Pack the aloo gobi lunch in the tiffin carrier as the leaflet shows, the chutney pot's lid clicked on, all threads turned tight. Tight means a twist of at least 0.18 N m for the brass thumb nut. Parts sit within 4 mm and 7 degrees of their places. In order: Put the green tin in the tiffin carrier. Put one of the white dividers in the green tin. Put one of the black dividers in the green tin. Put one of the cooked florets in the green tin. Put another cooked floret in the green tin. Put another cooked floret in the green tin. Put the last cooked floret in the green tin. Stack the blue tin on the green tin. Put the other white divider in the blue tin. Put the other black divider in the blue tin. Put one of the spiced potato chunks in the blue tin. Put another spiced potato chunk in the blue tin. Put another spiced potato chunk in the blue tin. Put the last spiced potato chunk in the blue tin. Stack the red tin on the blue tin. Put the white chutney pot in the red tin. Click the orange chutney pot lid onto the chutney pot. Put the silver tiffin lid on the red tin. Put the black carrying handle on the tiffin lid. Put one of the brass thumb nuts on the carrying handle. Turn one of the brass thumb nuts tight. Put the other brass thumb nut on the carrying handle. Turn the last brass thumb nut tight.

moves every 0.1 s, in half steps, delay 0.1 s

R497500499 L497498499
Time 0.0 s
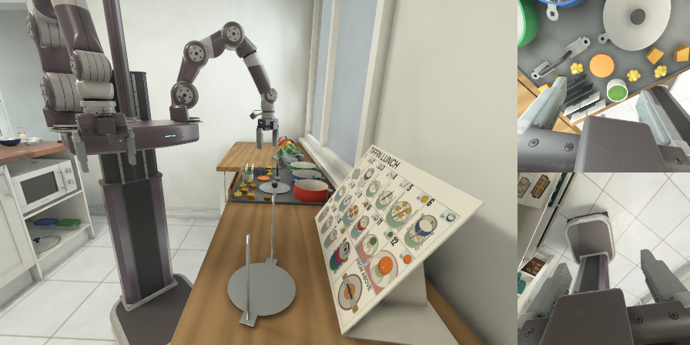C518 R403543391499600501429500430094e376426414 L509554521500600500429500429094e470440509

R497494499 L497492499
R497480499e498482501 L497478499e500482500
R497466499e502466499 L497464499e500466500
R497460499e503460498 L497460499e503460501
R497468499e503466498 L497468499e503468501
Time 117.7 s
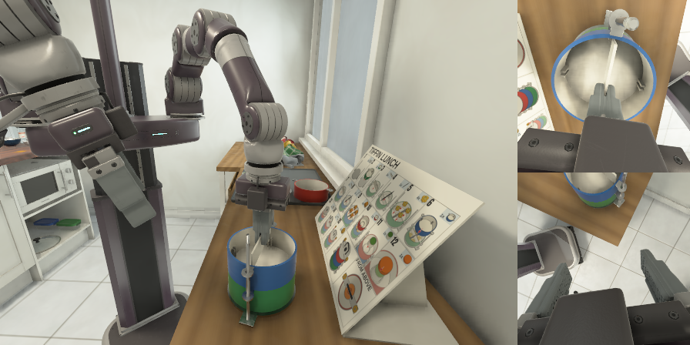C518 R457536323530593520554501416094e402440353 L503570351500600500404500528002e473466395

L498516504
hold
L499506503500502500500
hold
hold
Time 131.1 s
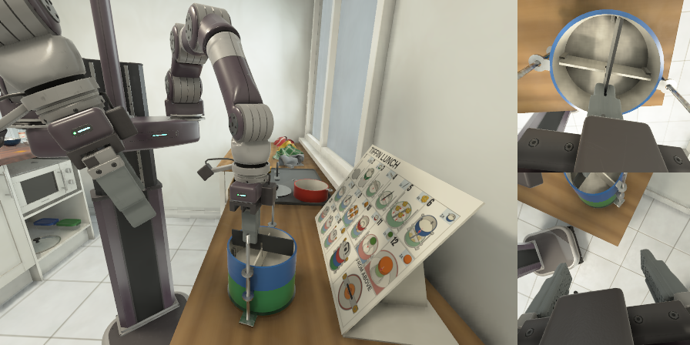C518 R457536323530593520554501416094e402440353 L497570352500600501471501404002e470463395

L499514503
L498512501
L498506501
hold
hold
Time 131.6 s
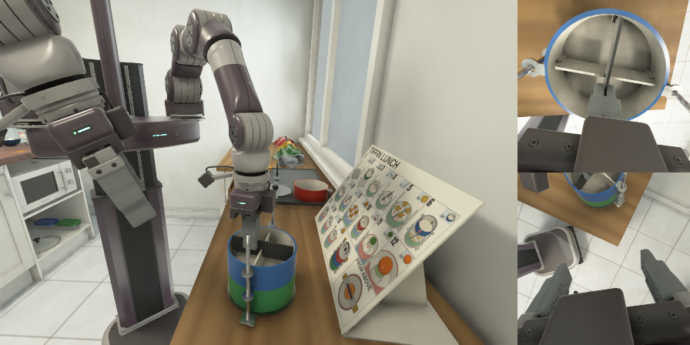C518 R457536323530593520554501416094e402440353 L497573353500600500471500404002e471466395

hold
hold
L499498503
hold
L498496504
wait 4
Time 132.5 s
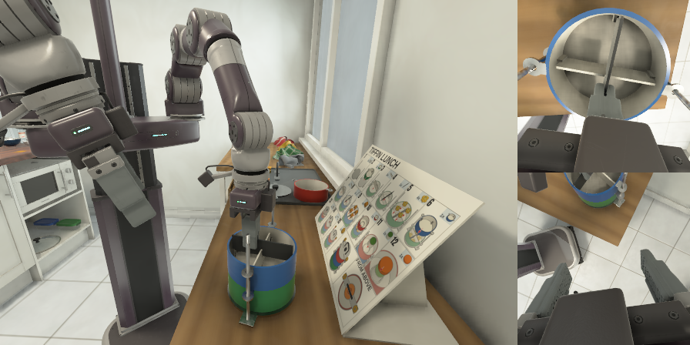C518 R457536323530593520554501416094e402440353 L497573353500600500471500404002e471465395

L498506501
L498512501
hold
L499500503
L499498503
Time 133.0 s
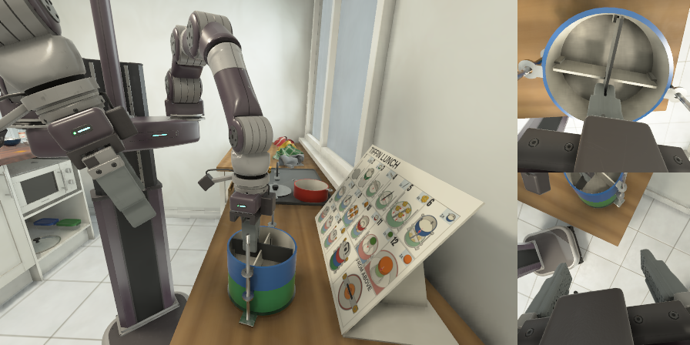C518 R457536323530593520554501416094e402440353 L497574353500600500471500404002e471467394

hold
L498500501
L498506501
L499514503
L499514503
L498510501
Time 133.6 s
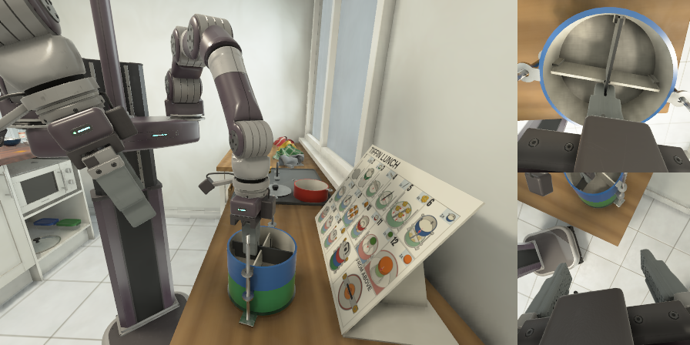C518 R457536323530593520554501416094e402440353 L497577353500600501471501404002e471468394

hold
hold
L499500503499500498511
hold
hold
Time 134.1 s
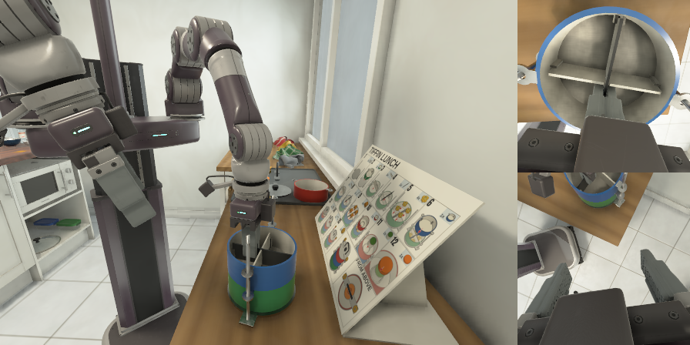C518 R457536323530593520554501416094e402440353 L497578353501600500471500404013e471469394

hold
L498494501
L498472501
L498448504
L497430517
L495428535501500502527
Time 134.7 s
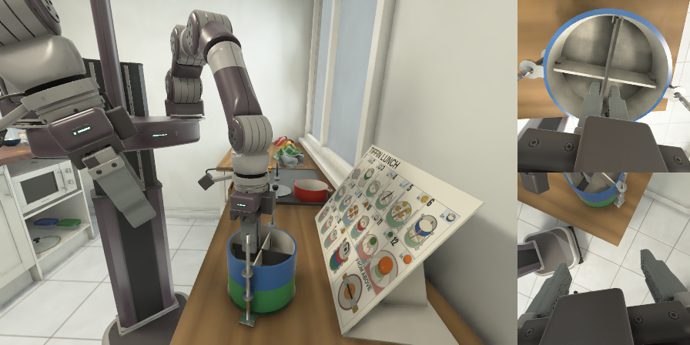C518 R457536323530593520554501416094e402440353 L497572353501600500471500404013e470465395

L493452565
L490484592
L489504602
L490510603
L491512605500502500500
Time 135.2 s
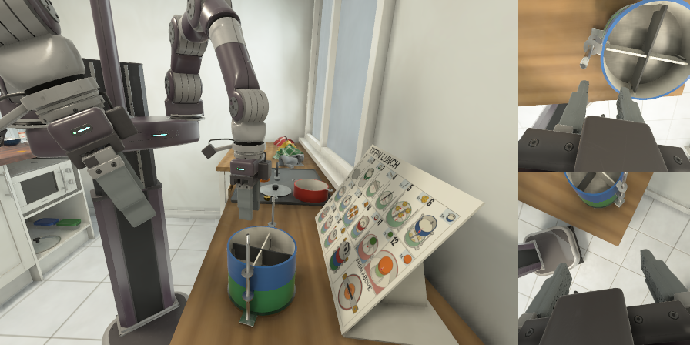C518 R457536323530593521554501416094e402441353 L495563371500600500471500404040e470450406

L492514602
L491514605
L492512602503500501500
L493512604
L493514604
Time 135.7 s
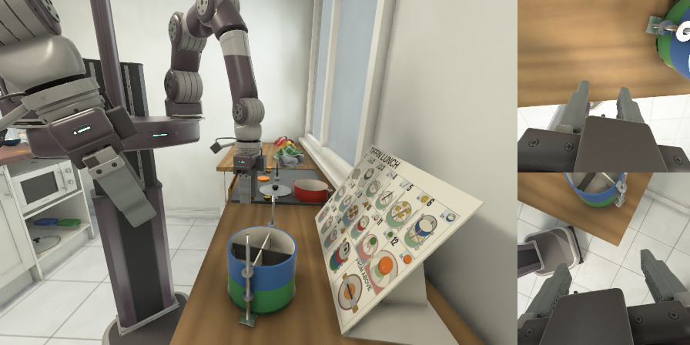C518 R457536323530593520554501416094e402441353 L493567399500600499470499405040e473445419

L493514604
L495514603
Re502500499 L493514604e519506560
Re502498499 L493512604502502499500e507510570
L493512604e509512574
